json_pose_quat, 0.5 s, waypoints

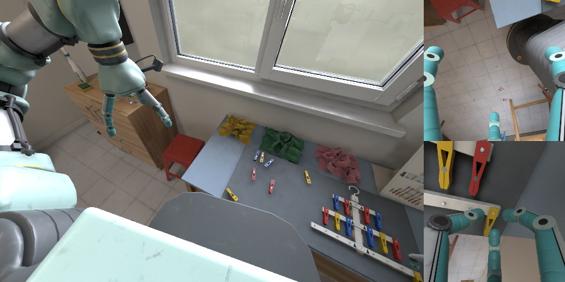R 259 -650 60, -7 -14 -99, -41 -90 16, 30, tips 0 -25 146, 19 11 145, -19 11 146. L 339 296 420, 0 0 -100, 0 -100 0, 142, tips 0 82 147, 71 -41 147, -71 -41 147. Base. Camera 98 18 679, 62 18 -76, 28 -96 0
{"right": {"position": [0.259, -0.650, 0.060], "rotation": [0.076, 0.974, -0.212, -0.018], "gripper": 0.030, "thumb": [0.000, -0.025, 0.146], "index": [0.019, 0.011, 0.145], "middle": [-0.019, 0.011, 0.146]}, "left": {"position": [0.339, 0.296, 0.420], "rotation": [0.001, -1.000, 0.000, 0.001], "gripper": 0.142, "thumb": [0.000, 0.082, 0.147], "index": [0.071, -0.041, 0.147], "middle": [-0.071, -0.041, 0.147]}, "base": [0.000, 0.000, 0.000]}

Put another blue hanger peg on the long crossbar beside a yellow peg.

{"right": {"position": [0.347, -0.516, 0.063], "rotation": [0.041, 0.781, -0.622, -0.036], "gripper": 0.036, "thumb": [0.000, -0.026, 0.146], "index": [0.022, 0.013, 0.146], "middle": [-0.023, 0.013, 0.147]}, "left": {"position": [0.340, 0.298, 0.419], "rotation": [-0.001, -1.000, 0.000, 0.000]}}
